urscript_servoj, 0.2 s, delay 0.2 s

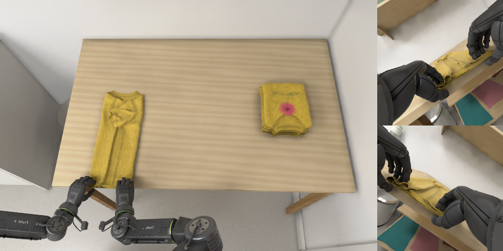R joints 61 35 -113 114 -25 -72 118, 475 -48 807, 48 22 -85, 86 6 51, 21, tips 12 23 104, 18 55 105, 3 58 106, -11 57 102, -23 57 92. L joints 60 39 -113 115 -27 -70 119, 471 67 806, 48 -23 -85, -86 6 -50, 21, tips 13 -24 105, 18 -57 106, 4 -59 106, -11 -56 102, -23 -57 91. Torso joints 718. Base. Camera 239 -361 1952, 40 6 -91, 6 -100 -4
servoj([1.0608, 0.6188, -1.9767, 1.9841, -0.4324, -1.2548, 2.0665]) # right
rq_move(189) # right
set_thumb([0.012, 0.023, 0.104]) # right
set_index([0.018, 0.055, 0.105]) # right
set_middle([0.003, 0.058, 0.106]) # right
set_ring([-0.011, 0.057, 0.102]) # right
set_little([-0.023, 0.057, 0.092]) # right
servoj([1.0488, 0.6834, -1.9745, 2.0114, -0.4672, -1.2242, 2.0782]) # left
rq_move(188) # left
set_thumb([0.013, -0.024, 0.105]) # left
set_index([0.018, -0.057, 0.106]) # left
set_middle([0.004, -0.059, 0.106]) # left
set_ring([-0.011, -0.056, 0.102]) # left
set_little([-0.023, -0.057, 0.091]) # left
set_torso([0.718])
set_base([0.000, 0.000, 0.0000])

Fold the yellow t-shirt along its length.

servoj([1.0651, 0.6238, -1.9744, 1.9904, -0.4225, -1.2499, 2.0630]) # right
rq_move(217) # right
set_thumb([0.013, 0.029, 0.104]) # right
set_index([0.018, 0.047, 0.106]) # right
set_ring([-0.011, 0.050, 0.102]) # right
set_little([-0.023, 0.049, 0.092]) # right
servoj([1.0521, 0.6867, -1.9728, 2.0201, -0.4569, -1.2242, 2.0713]) # left
rq_move(230) # left
set_thumb([0.013, -0.032, 0.104]) # left
set_index([0.018, -0.047, 0.105]) # left
set_middle([0.004, -0.057, 0.105]) # left
set_ring([-0.011, -0.047, 0.103]) # left
set_little([-0.023, -0.051, 0.091]) # left
